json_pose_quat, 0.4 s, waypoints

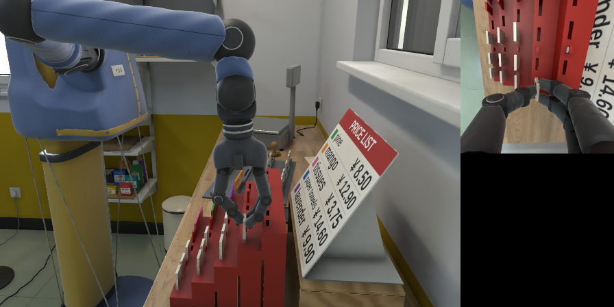R 797 -697 213, 7 1 -100, 98 16 7, 0, tips 0 -11 176, 15 11 178, -15 11 177. Base. Camera 950 -1421 586, -23 92 -30, 97 24 -1
{"arm": {"position": [0.797, -0.697, 0.213], "rotation": [0.022, 0.648, 0.761, 0.027], "gripper": 0.000, "thumb": [0.000, -0.011, 0.176], "index": [0.015, 0.011, 0.178], "middle": [-0.015, 0.011, 0.177]}, "base": [0.000, 0.000, 0.000]}

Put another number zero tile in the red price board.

{"arm": {"position": [0.797, -0.697, 0.203], "thumb": [0.000, 0.012, 0.162], "index": [0.015, -0.009, 0.168], "middle": [-0.015, -0.008, 0.168]}}
